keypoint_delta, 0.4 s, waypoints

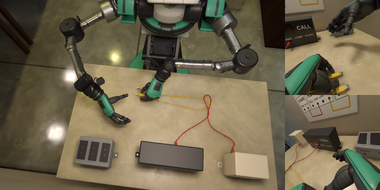R -75 908 285, 79 59 16, 9 15 -98, 96, tips 15 -12 123, 21 106 124, 4 106 125, -13 107 122, -28 104 102. L -6 1011 389, -51 86 6, 13 1 99, 11, tips 15 -28 125, 15 -66 125, 7 -43 74, -10 -40 66, -21 -39 59. Base. Camera 1027, 0 93 36, 100 0 0

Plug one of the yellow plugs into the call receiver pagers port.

R500500500t500500500 L500499501498501491501501507t499493499i500505500m500500500r500500500l500500500 B500500500
